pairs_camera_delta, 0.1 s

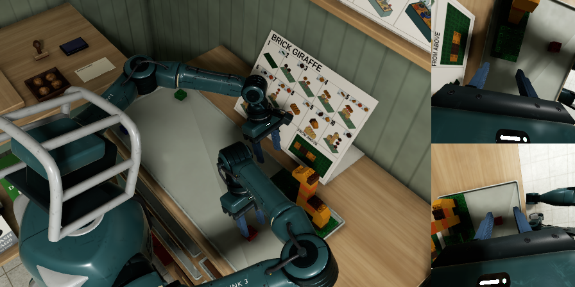R 90 200 1110, 23 80 55, -76 50 -42, 43. L 151 25 1295, 24 79 56, -74 52 -42, 58. Base. Camera 1140, -1 -64 -77

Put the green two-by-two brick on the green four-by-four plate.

R: position x=-12 y=+19 z=-20 rotation rx=-0.2 ry=+0.0 rz=+0.1 | L: position x=-33 y=-29 z=+31 rotation rx=+0.0 ry=-0.8 rz=-0.6 grip=-14 | base forward=+0 left=+0 turn_left=+0.0
